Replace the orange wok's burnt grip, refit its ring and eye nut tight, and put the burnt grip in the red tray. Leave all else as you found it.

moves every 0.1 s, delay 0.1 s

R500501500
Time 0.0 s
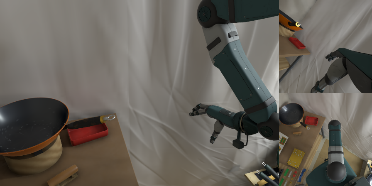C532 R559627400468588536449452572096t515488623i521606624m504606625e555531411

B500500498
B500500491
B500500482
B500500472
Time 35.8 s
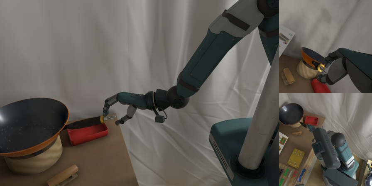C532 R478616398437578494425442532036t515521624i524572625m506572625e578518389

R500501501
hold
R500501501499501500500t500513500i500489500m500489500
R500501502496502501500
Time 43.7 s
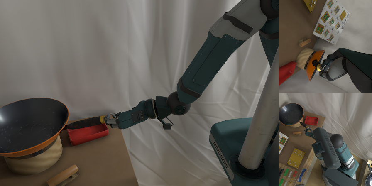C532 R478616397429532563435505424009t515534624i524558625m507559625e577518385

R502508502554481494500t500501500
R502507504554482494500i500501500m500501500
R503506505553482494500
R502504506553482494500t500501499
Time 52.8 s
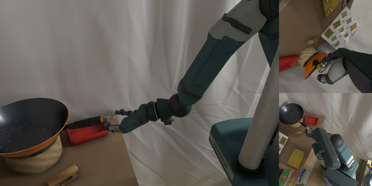C532 R478616398428527563438514423035t515521625i524572625m506572625e577518385

R499496502446519506500
R499497503446519507500
R499498505446519507500
R499498506447519506500
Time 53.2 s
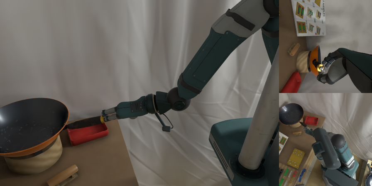C532 R478615398439566544421457456035t515521625i524572625m506572625e580517387

R500499506447518506500
R501501506447519507500
R500503505458515505500
R500502503479507502500
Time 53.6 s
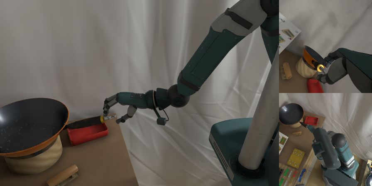C532 R478615398439579501423440522035t515521625i524572625m506572625e579517389

R500501501495502501500
hold
hold
R501501501499501500500t500512500i500488500m500489501
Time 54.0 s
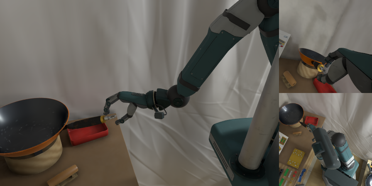C532 R478615399437577490426444538035t515521625i524572625m506572625e579518389

R501501501498501500500
Rt500503500i500497500m500498500
R500501500499500500500t500506498i499497499m500498498
Rt500503500i500498500m500497500
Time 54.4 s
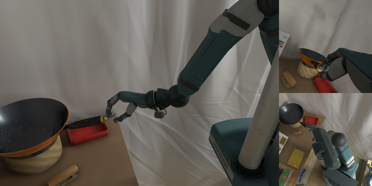C532 R478615399437577489426445539017t515531625i524562625m506563626e579518389

R500500499504499500500t500504499i499497499m500496499
R499499498522492498500t500505498i499497499m500496499
R499499495542485495500t500499500i500501500m500501500
R500500494552482494500t500502500i500499500m500499500
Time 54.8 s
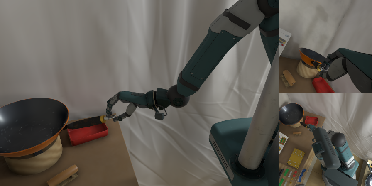C532 R478615399438578496424441529011t516534624i523560624m506560624e579517389

R500502494554481494500t500506499i500498500m500498500
R500504493554481494500t500510497i499495499m500496499
R501505494554481494500
R501505495554481494500t500508498i500496499
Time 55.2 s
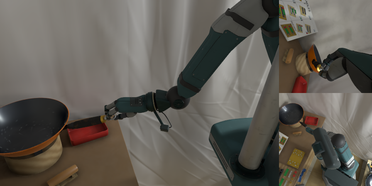C532 R478615398439569540421452462009t516535624i523560625m507558624e579517387

R501506496553481493500t499505499
R502507497554481493500t499502500i500499500m500501501
R502507499554481494500
R502508501553482494500t499501500i499500500m500502501
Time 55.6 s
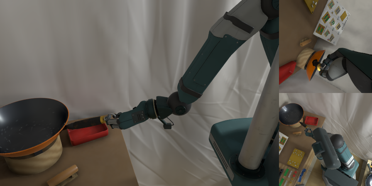C532 R478616397429531563436507424007t516536624i524559625m507557624e577518385

R502507503553482493500
R502506504553482493500t499501500i501500500
R502505506552482494500t499500500
R502504507552482494500i501500500m500501500
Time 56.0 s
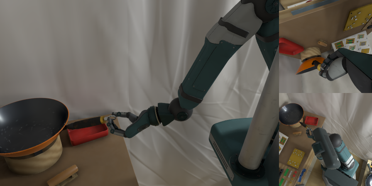C532 R479617397414492550459569440010t515535624i523560625m507559625e574520385

R501503507549484495500
R501502506531490497500
Rt501500500
R500500501502500499500i499500500
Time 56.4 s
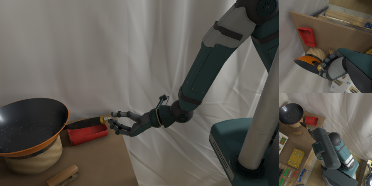C532 R479617398405475518473595487011t515534624i524560625m507560625e571521386

hold
R500501501500500500500
Rt499500500
Rt499497500i501502500m500503500
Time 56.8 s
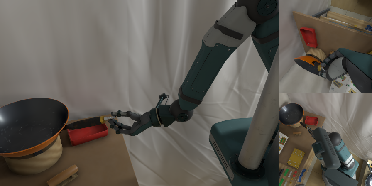C532 R479617398404476517474596489012t516534624i523561625m507560625e572521387

Rt499492500i501507500m500508501
Rt500489500i500510500m500511501
Rt500491500i500509500m500509500
Ri500505500
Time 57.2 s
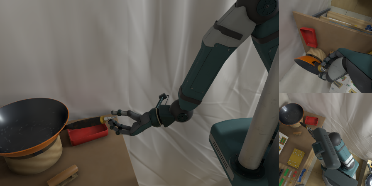C532 R479617398404476517474596489025t515527625i524567625m507567626e572521387

hold
hold
R500501499497501501500
R500500496480506502500
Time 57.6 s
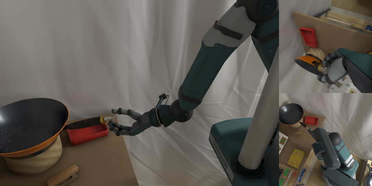C532 R479617398404476517474596489035t515522624i524572625m507572625e572521387

R500498492463512504500
R499497492454515505500
R499498494452516505500
R498497496452517505500
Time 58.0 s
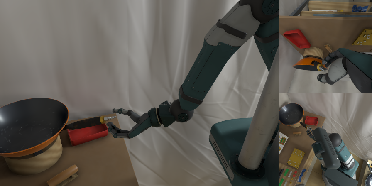C532 R479616397410484541465581453035t515522624i524572625m507572625e573520385

R498496497452517505500
R498496497451517505500
R498496498451517505500
R499496500451517505500
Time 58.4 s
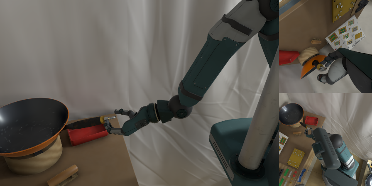C532 R479616397424517562444531423035t515522624i524572625m507572625e577518385

R499496501451517506500
R499496502451517506500
R499497503451517506500
R499498503451517505500
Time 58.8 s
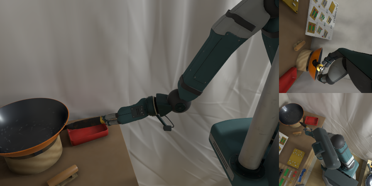C532 R478615397436555554425473439035t515522624i524572625m507572625e580517386

R499498504451517505500
R500499506450518506500
R500500506450518506500
R500501506451517506500
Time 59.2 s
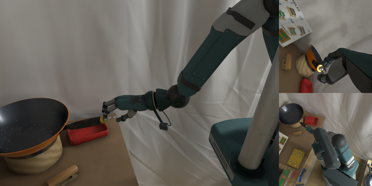C532 R478615397441578519420441494035t515522624i524572625m507572625e580517387

R500502505455516505500
R501503504471510503500
R501502502489504501500
hold
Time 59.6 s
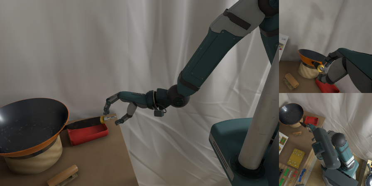C532 R478615398436575484428448546035t515522624i524572625m507572625e579517389

hold
R500502502498501501500t500507500i500494500m500494500
R499504503495502501500t500512500i500488500m500488500
Rt500503500i500499500m500499500
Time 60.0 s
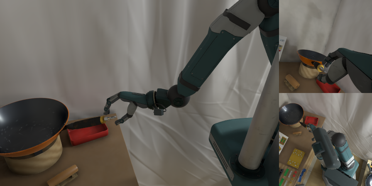C532 R478615398435574483429449548033t515523625i524571625m507571625e579518389

Rt501507498i499497499m500498499
Rt500500499i500498500m500499500
R501501500503499500500t501505499i500494499m500495499
R500500498520493498500t501506499i500494499m499494499
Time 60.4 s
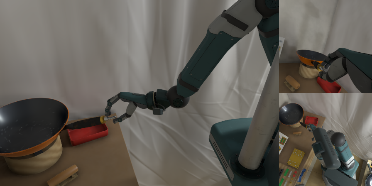C532 R478616399435574481429450551018t515532623i524564625m507565625e578518390

R499499496539486496500t501508498i499495498m499495498
R499499494548483495500t500496501i500502501m500501501
R499500494550483494500t499499500i500501500m500501500
R500502494550482494500t500503499i500498500m500499500
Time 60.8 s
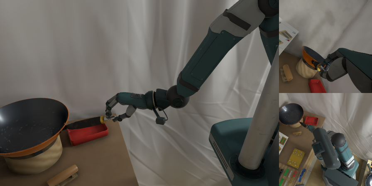C532 R478615398439579508422439511010t516535623i523560624m506560624e579517388

R500504493550482494500t500508498
R501505494550482494500i499496499
R501505495550482494500i499496499m500498500
R502506496550482495500i499495499
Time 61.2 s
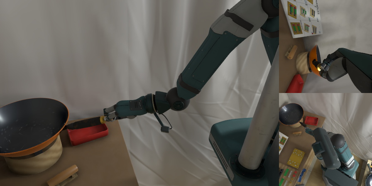C532 R478616398438563547422460451008t515536623i524560625m506559624e579517386

R502506497550482495500
R502507499550483494500t501505499m500498500
R502507501550483494500
R502507502550483494500
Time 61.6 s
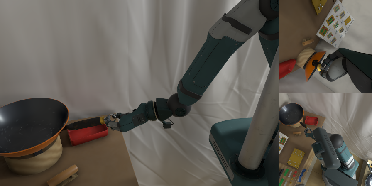C532 R478616397427526563439515422008t515536623i523560625m506558624e576519385

R502506503549483494500
R502506505549484494500t501504499i500496499
R502505506549484495500t501503500i500497500m501500500
R502503507548484495500t500502500m500501500
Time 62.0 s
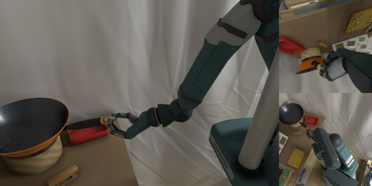C532 R478617397413490547461572443007t515536623i523559625m506557624e573520385

R501502507545485495500t500501500i500498499
R501501506529491497500t500501500i500499499
R500501503511497499500t501500500m500501501
hold
